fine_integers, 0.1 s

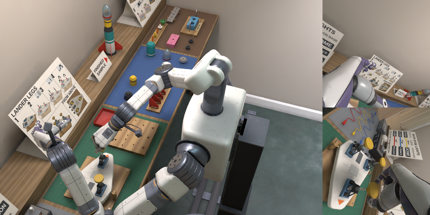R 509 36 1018, 44 -10 -89, 22 97 0, 23, tips 15 20 124, 15 71 125, 7 45 63, -10 42 56, -22 42 51. L 564 222 1358, 21 -94 -26, -93 -27 26, 96, tips 15 12 123, 21 -106 124, 4 -106 125, -13 -107 122, -28 -104 102. Camera -85 924 2364, 23 -65 -72, -94 -34 1
50917,3637,101804,3022,26558,-745,2304,1524,1978,12450,1515,7068,12520,663,4496,6287,-976,4239,5590,-2195,4195,5065,56447,22236,135822,16840,-10185,10396,9600,1502,1196,12309,2112,-10563,12425,399,-10617,12531,-1257,-10692,12153,-2816,-10436,10223

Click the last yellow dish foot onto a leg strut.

50884,3696,101695,3035,26611,-692,818,1622,3439,12217,1691,5609,12187,664,4453,6290,-994,4173,5644,-2146,4155,5098,56443,22283,135810,16834,-10181,10398,9600,1501,1196,12309,2112,-10563,12425,399,-10616,12531,-1257,-10692,12153,-2816,-10435,10223
